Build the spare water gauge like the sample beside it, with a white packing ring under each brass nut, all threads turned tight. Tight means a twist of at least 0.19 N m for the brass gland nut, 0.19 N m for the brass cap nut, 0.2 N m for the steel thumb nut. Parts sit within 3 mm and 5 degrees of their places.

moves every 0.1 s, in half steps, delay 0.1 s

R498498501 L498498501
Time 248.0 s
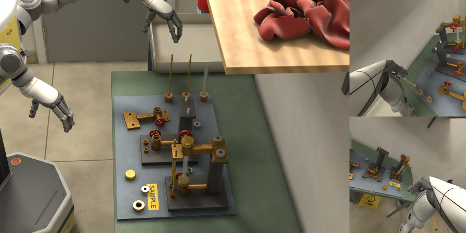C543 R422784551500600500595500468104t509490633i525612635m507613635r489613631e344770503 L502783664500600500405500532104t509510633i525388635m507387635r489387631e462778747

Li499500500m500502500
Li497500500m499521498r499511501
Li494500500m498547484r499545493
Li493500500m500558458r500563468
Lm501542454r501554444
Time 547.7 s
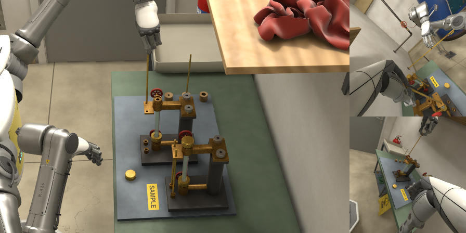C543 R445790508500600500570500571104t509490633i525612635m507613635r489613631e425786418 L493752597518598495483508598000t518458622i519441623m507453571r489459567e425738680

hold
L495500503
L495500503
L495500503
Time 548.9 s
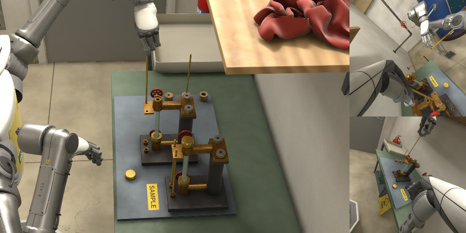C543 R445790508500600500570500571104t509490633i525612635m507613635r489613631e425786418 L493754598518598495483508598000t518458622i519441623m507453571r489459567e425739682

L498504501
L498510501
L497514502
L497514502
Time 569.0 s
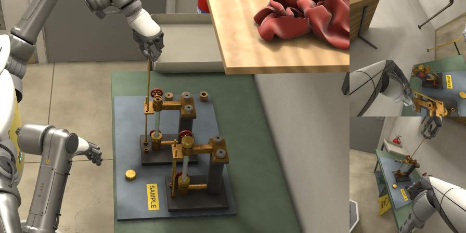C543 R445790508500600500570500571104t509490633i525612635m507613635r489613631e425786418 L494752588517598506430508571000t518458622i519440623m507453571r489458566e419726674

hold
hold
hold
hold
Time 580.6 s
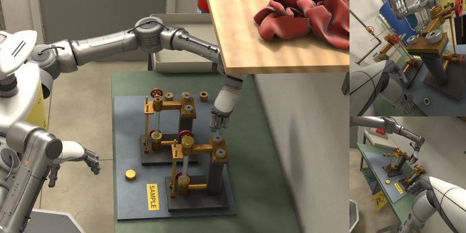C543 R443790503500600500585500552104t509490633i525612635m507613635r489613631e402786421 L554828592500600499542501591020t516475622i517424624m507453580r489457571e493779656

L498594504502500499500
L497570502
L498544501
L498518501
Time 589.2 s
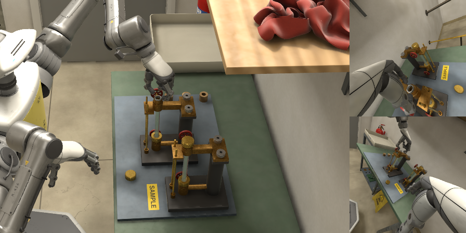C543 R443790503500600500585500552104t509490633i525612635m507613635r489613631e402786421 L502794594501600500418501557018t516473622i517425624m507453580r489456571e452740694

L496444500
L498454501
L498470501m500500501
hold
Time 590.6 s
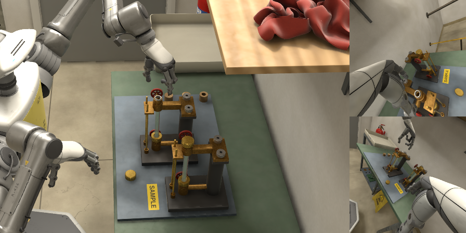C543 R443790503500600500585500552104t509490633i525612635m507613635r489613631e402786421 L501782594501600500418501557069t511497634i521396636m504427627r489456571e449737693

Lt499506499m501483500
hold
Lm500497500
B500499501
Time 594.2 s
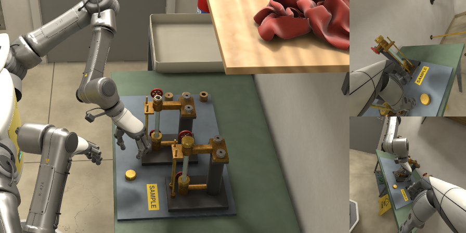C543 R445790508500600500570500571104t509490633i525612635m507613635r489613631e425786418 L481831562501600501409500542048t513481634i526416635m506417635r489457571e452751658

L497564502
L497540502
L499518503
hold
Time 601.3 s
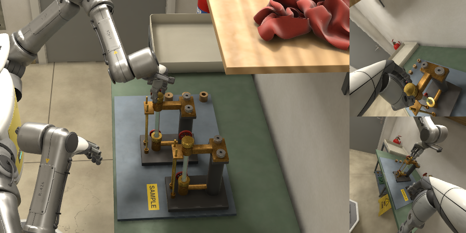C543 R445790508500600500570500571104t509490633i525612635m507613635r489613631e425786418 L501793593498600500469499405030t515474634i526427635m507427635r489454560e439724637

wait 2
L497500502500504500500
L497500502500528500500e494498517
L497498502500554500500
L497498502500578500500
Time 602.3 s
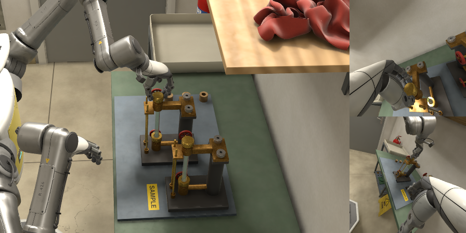C543 R445790508500600500570500571104t509490633i525612635m507613635r489613631e425786418 L501793593498600503408499460030t515473634i526426635m507427635r489454560e435727656

L497498502497602499500e482548589
L496500500497604499500
L496498500498602501500
L497498502498602501500
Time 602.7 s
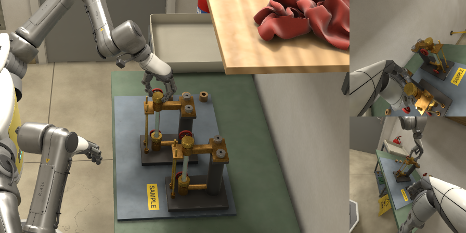C543 R445790508500600500570500571104t509490633i525612635m507613635r489613631e425786418 L501793593500600504406498535030t515473634i526426635m507426636r489454560e431737675

L497500502498602501500
L497498502498602501500e530554513
L497498502498602501500
L494498501498602501500
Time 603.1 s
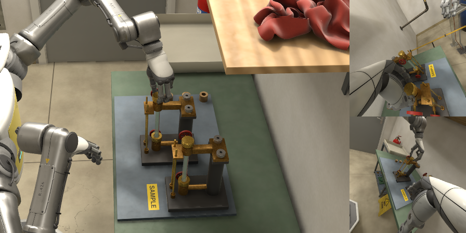C543 R445790508500600500570500571104t509490633i525612635m507613635r489613631e425786418 L502793593502600504457498590030t515473634i526426635m507426636r489454560e434748682

L495498503500602500500e566556458
L495498503501604502500
L494498501501600502500e566534423
L494498501501588502500
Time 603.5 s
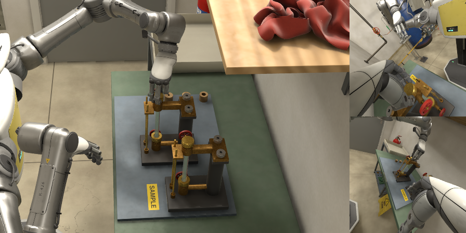C543 R445790508500600500570500571104t509490633i525612635m507613635r489613631e425786418 L502793593503600501532498595030t515473634i526426635m507427636r489454560e447760674

L495498503502568499500
L495498503502538499500
L495498503503514501500
hold
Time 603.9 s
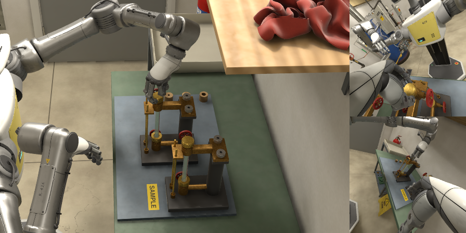C543 R445790508500600500570500571104t509490633i525612635m507613635r489613631e425786418 L502793593503600499568499574030t515474634i526427635m507427635r489454560e455764663

hold
Lt501490498i499503499m500505498
Lt500497500i500501500m500502500
Lt500501500i500499500m500499500
hold
Li500499500m500499500
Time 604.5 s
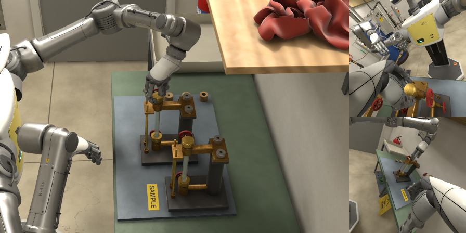C543 R445790508500600500570500571104t509490633i525612635m507613635r489613631e425786418 L501793593503600499568499573032t514475634i526427635m506427636r489454560e456764662

L498498504t500500499i500498500m500499500
Lt500502500i500496500m500497500
Lt499505500i500495500m500493499r500501503
Lt499504500i500496500r500502506
Lt500501500m500496500r500502508
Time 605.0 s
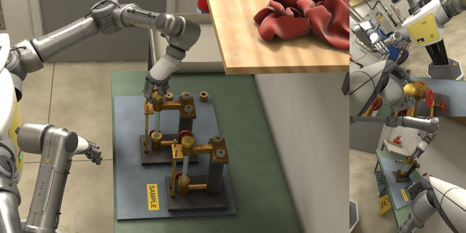C543 R445790508500600500570500571104t509490633i525612635m507613635r489613631e425786418 L501793593503600500568498573039t514478634i526423635m506423635r489454561e455764662

Li499498500m500499500r500502507
Lr500501505
L497498502500494500500m500501500
L497498502500472500500
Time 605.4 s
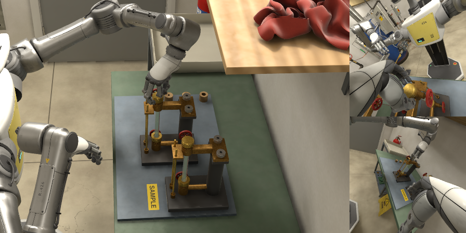C543 R445790508500600500570500571104t509490633i525612635m507613635r489613631e425786418 L501793593503600500568498573044t514479634i525420635m506419635r489457570e455764662

L497500502499446498500r500500501e473488545
L498500504499420498500
L498498504497404499500e443470570
L497498502497398499500
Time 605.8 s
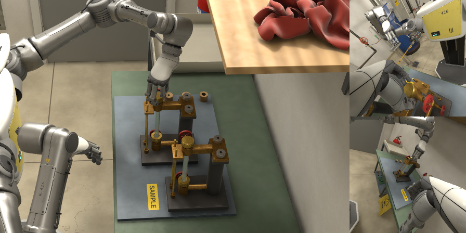C543 R445790508500600500570500571104t509490633i525612635m507613635r489613631e425786418 L502794593503600502527497596044t514479634i525419635m506419635r489457571e446759675

L498496501497398499500
L498496501496398498500e438442533
L498498501496398498500
L496498500496398498500
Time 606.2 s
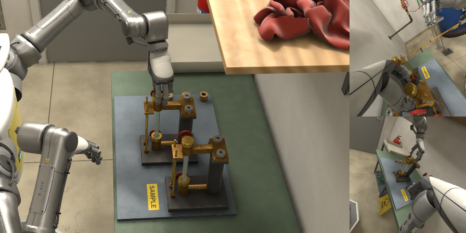C543 R445790508500600500570500571104t509490633i525612635m507613635r489613631e425786418 L502793593501600503461498592044t514479634i525419635m506419635r489457571e436750681

L496498500498398497500
L498498501498398497500e488446463
L498498501499398498500
L497498499499398498500
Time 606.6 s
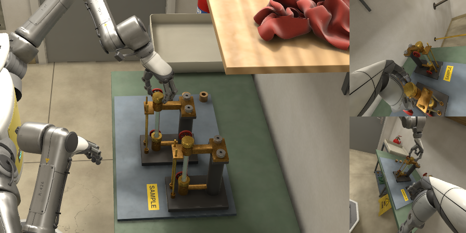C543 R444790508500600500570500571104t509490633i525612635m507613635r489613631e425786418 L501794593499600502408499539044t514479634i525419635m506419635r489457571e429738678

L500498500501396497500e519450413
L498498501501396497500
L498496501501398497500
L498496501502398499500e524468389
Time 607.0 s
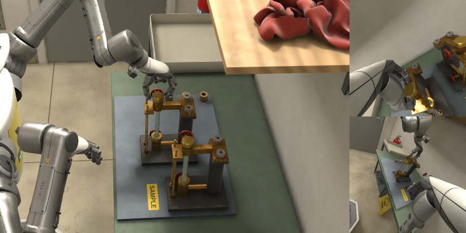C543 R445790508500600500570500571104t509490633i525612635m507613635r489613631e425786418 L501794593499600499411499455044t514479634i525419635m506419635r489457571e434726656

L497498502502400499500
L496498500503412498500
L498498501503430498500
L497498502502460499500
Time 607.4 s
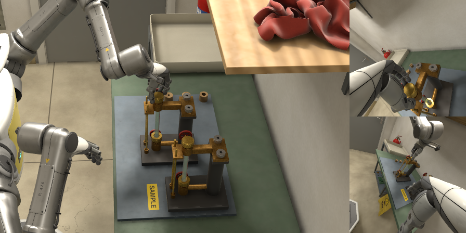C543 R445790508500600500570500571104t509490633i525612635m507613635r489613631e425786418 L502793593501600499454500411044t514479634i525419635m506420635r489457571e437723641

L497498502501486502500
hold
hold
Lt500499500m500501500
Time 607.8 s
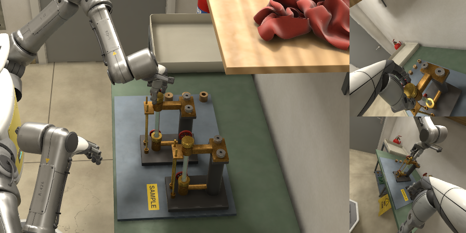C543 R445790508500600500570500571104t509490633i525612635m507613635r489613631e425785418 L502793593500600500471500404044t514479634i525419635m506420635r489457571e438723636

Lt501496500i500504500m500505500
hold
L498498504t501496500m500505500
Lt501497500i500503500m500505500
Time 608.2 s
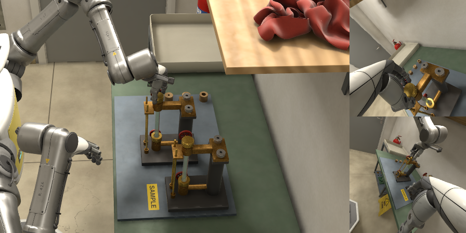C543 R445790508500600500570500571104t509490633i525612635m507613635r489613631e425786418 L502793593500600500471500404037t514476634i525422635m506423635r489457571e438723636

Lt500501500i500503500m500505500
Lm501500500
Li500503501m500499500
Li500503500
Li500504500
Lt500497500i500501500m500502500
Lt501492499i500503499m500504499r500499498
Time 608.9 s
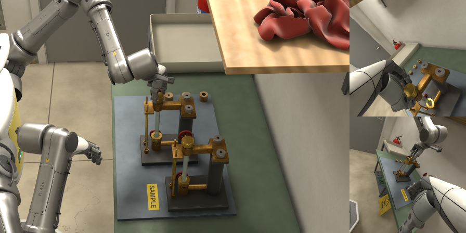C543 R445790508500600500570500571104t509490633i525612635m507613635r489613631e425786418 L502793593500600500471500404035t514477634i525427636m507425636r489457571e438723636

L497498502499504498500t500494499r500500497
L497498502499528498500t500494499r500500497e492498518
L497498502500556500500t500494499i499504499m500504499r500500497
L497498502500580500500t500492498i499505499m500504498r500500497
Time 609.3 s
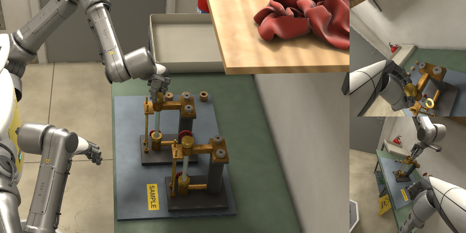C543 R445790508500600500570500571104t509490633i525612635m507613635r489613631e425786418 L502793593500600500457500410032t514475634i526427635m506427635r489457568e437723638

L498498504500594500500t500491498m500505498r500500497
L498498504500600500500t500490498i499506499r500500497e482526600
L497498502500602500500t500489498i499507498m500505498r500499497
L497498502499602498500t500489498r500499497
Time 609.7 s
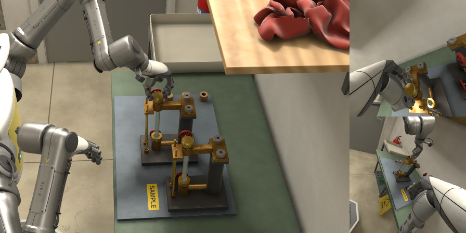C543 R445790508500600500570500571104t509490633i525612635m507613635r489613631e425786418 L502793593500600501409500459031t515474634i525427635m507427635r489456564e433726656

L497498502497602499500t500490498r500499497e481550592
L497498502498602501500t500490498r500499498
L497498502498602501500t500490498
L497498502498602501500t500490498r500498499
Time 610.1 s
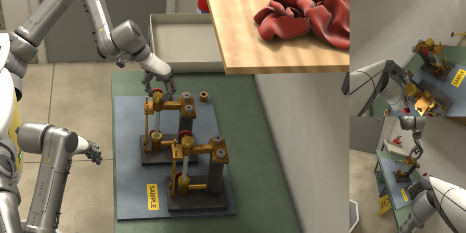C543 R445790508500600500570500571104t509490633i525612635m507613635r489613631e425786418 L502793593500600502406500534031t515474634i525426635m507427635r489455561e429736675

L497498502498602501500t500490498
L498498504498602501500t500490498
L498498504498604501500t499491498e552562491
L497498502499604503500t499491498
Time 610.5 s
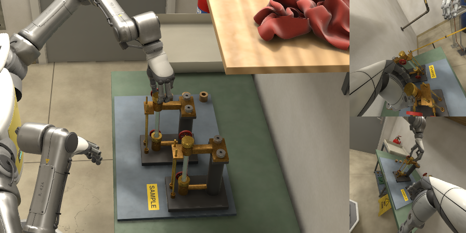C543 R445790508500600500570500571104t509490633i525612635m507613635r489613631e425786418 L502793593502600502456499590031t515473634i525426635m507427635r489453560e433748682

L497498502499602503500t499491498m500506498
L497498502499602503500t499491498e573550435
L497498502500600504500t499491498
L495498503502588503500t499491498
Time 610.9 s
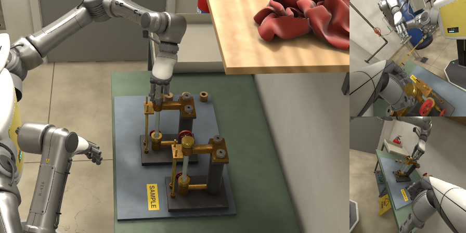C543 R445790508500600500570500571104t509490633i525612635m507613635r489613631e425786418 L502793593502600500540499592031t515473634i525426635m507427635r489453560e450761670

L495498503501570502500t499491498e544512428
L496498505501540502500t499491498
L496498505501514502500t499491498
Lt499491498
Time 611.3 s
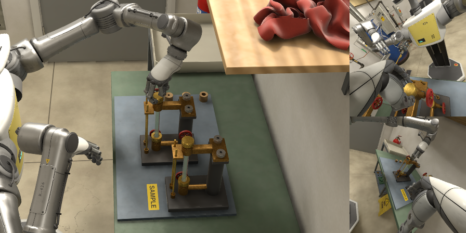C543 R445790508500600500570500571104t509490633i525612635m507613635r489613631e425786418 L502794593501600500568500574031t515474634i525426635m507427635r489453560e455763662

Lt499490498
Lt499493499i500506499m500504499
Lt500498500i500502500m500501500
L498496504t500501500i500499500m500499500
hold
Lt500501500i500499500m500499500
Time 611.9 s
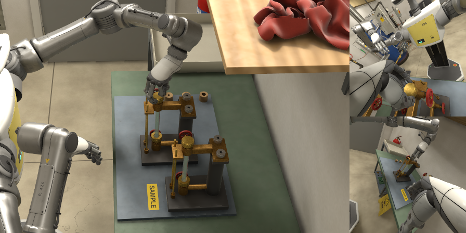C543 R445790508500600500570500571104t509490633i525612635m507613635r489613631e425786418 L502793593501600500568500573033t514474634i526425636m506426635r489453560e456763661

Lt500501500
Lt500503500i500497500m500498500
Li499496500m500497500
Li500497500
Li500498500m500497500r500501503
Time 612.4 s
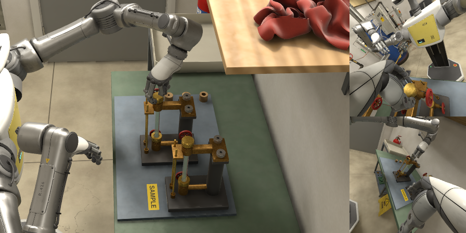C543 R445790508500600500570500571104t509490633i525612635m507613635r489613631e425786418 L502793593501600500568500574039t514477634i525421635m506422635r489453560e456763661

Lt500501500r500503506
Lr500503507
L497498502500496500500t500501500r500502507
L497498502500472500500
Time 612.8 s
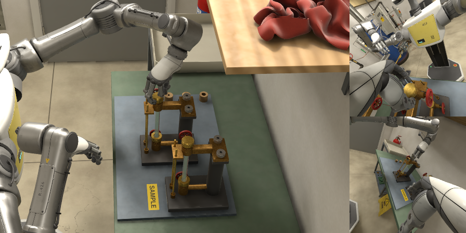C543 R445790508500600500570500571104t509490633i525612635m507613635r489613631e425786418 L502793593501600500568500574042t514478634i525420635m506420635r489456567e456763661

L497500502500444500500r500500503
L496500505499422498500e455482567
L496498505499406498500r500500501
L495496503499400498500
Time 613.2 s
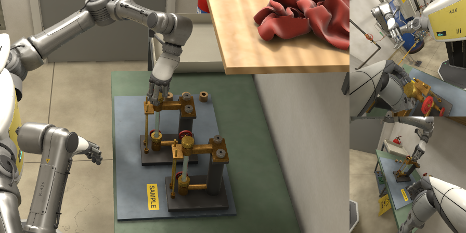C543 R445790508500600500570500571104t509490633i525612635m507613635r489613631e425786418 L502794593500600501528499596042t514478634i525420635m506420635r489456571e450761670

L496496500496398498500e432450555
L498498501496398498500
L497498502498398497500
L496498500498398497500e450432497
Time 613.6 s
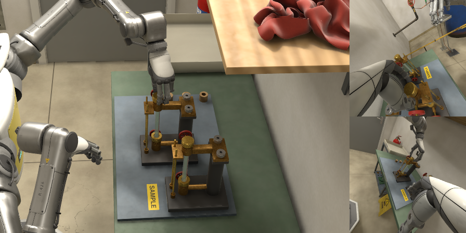C543 R444790508500600500570500571104t509490633i525612635m507613635r489613631e425786418 L502794593500600501453499588042t514478634i525420635m506420635r489457571e436750681

L496498500498400497500
L496498500499400498500
L497498499499398498500e500448447
L500498500500398496500
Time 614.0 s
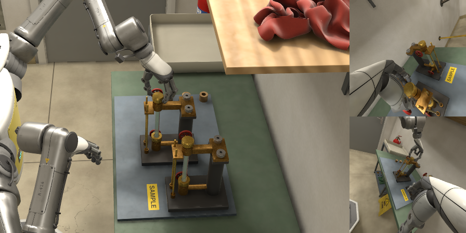C543 R444790508500600500570500571104t509490633i525612635m507613635r489613631e425786418 L501794593499600500405499532042t514478634i525420635m506420635r489457571e428737678

L498496501501398497500
L498496501501398497500e522452402
L498498501502398499500
L498498501502398499500e523466388
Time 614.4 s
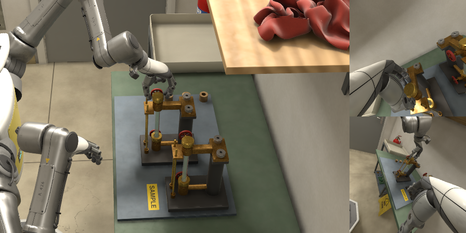C543 R445790508500600500570500571104t509490633i525612635m507613635r489613631e425786418 L502794593500600499414500449042t514478634i525420635m506420635r489457571e432724656

L497498502502400499500
L497496502502414499500
L497498502503432501500
L497498502503460501500
